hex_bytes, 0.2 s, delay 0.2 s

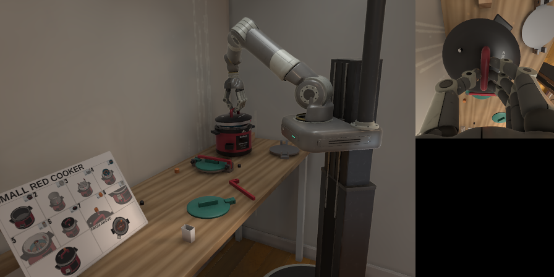R 141 331 1751, 1 100 0, 86 -1 -51, 12, tips 0 -19 175, 30 16 177, 0 16 177, -30 16 178. Base. Camera 607, -1 28 96, 100 5 0

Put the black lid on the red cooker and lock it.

8037FE87E800800800FFF800800800800800800800800800800800800800800800
